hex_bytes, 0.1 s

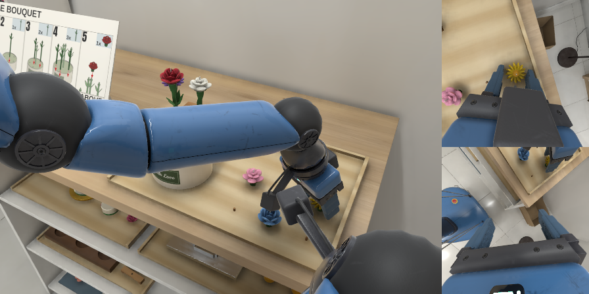R 110 391 215, 6 88 48, 79 -34 51, 94. L 178 500 468, 35 91 21, 51 0 -86, 48. Base. Camera 1375, 0 62 78, 100 1 0

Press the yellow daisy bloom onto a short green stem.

80080080080080080000080180180E8017F8802D63800800800
